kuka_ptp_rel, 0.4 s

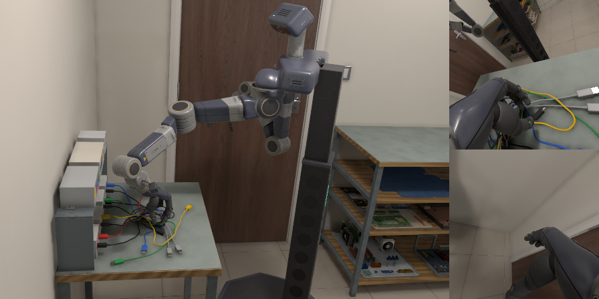R joints 27 5 -3 128 14 -98 -17, 390 -278 134, 0 0 -100, 100 0 0, 96, tips 15 -12 123, 21 106 124, 4 106 125, -13 107 122, -28 104 102. L joints 31 78 104 42 -101 -107 168, 332 535 58, -2 1 -100, 49 87 0, 22, tips 15 -28 125, 24 -65 126, 6 -65 125, -10 -40 66, -22 -39 60. Torso joints 660. Base. Camera -224 1760 834, 26 -90 -36, -95 -30 8

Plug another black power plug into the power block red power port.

R: PTP_REL {A1 0.01, A2 -0.18, A3 0.00, A4 -0.08, A5 -0.01, A6 0.25, A7 -0.08}
L: PTP_REL {A1 1.02, A2 -1.89, A3 1.66, A4 -1.74, A5 -0.53, A6 2.45, A7 0.68}
L: GRIP(19.1)
L: SET_thumb({thumb_x 0.0, thumb_y -0.9, thumb_z 0.0})
SET_torso({t1 0.9})
